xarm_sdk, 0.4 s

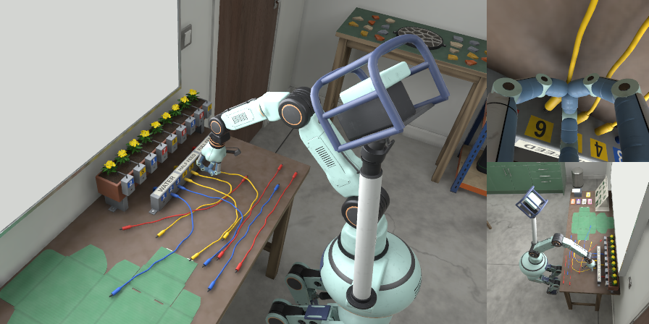R 570 -80 24, 19 1 -98, -6 100 0, 0, tips 0 -9 135, 7 4 135, -3 5 134. Base. Camera -55 1090 1228, 29 -70 -65, -89 -44 8
arm.set_servo_cartesian([570.3, -79.8, 23.6, 180.0, 10.8, -176.4])
arm.set_gripper_position(0)
arm.move_thumb(0.0, -8.6, 134.5)
arm.move_index(6.6, 4.0, 134.6)
arm.move_middle(-3.5, 4.5, 134.1)
base.move(0.0, 0.0, 0.0)

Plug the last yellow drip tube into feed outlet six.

arm.set_servo_cartesian([579.1, -78.6, 23.0, 180.1, 14.4, -176.3])
arm.set_gripper_position(57)
arm.move_thumb(0.0, 7.5, 121.4)
arm.move_index(-13.9, -8.5, 115.0)
arm.move_middle(14.0, -8.0, 115.5)
base.move(0.1, 0.0, 0.0)
